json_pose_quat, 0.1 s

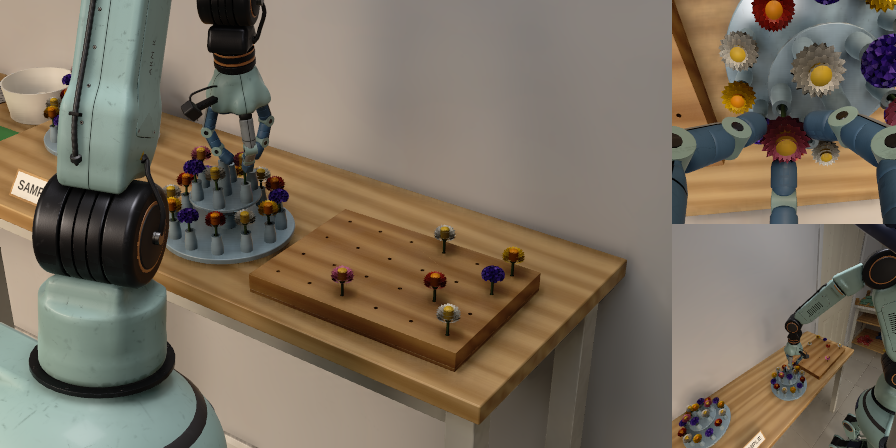R 391 158 994, 9 3 -100, 59 81 7, 28, tips 0 -21 146, 20 11 146, -19 11 146. Base. Camera -748 -852 1713, 70 52 -48, 59 -81 -1
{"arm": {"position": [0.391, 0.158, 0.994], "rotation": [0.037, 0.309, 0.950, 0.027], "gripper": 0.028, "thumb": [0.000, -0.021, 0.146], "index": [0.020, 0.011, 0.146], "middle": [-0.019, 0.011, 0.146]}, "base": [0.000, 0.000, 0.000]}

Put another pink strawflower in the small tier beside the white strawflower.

{"arm": {"position": [0.392, 0.158, 0.983], "gripper": 0.013, "thumb": [0.000, -0.019, 0.146], "index": [0.017, 0.009, 0.145], "middle": [-0.017, 0.009, 0.145]}}
